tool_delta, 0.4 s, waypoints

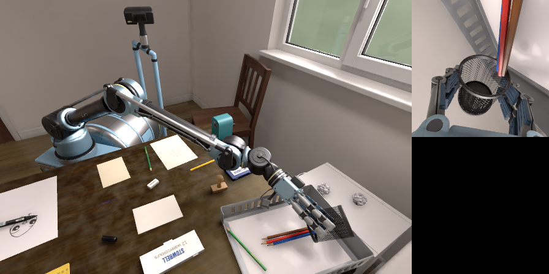R 331 546 334, 60 23 -77, 50 64 58, 79. Camera 647, 0 59 81, 100 -1 0

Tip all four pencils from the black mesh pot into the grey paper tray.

R479498511500499518490
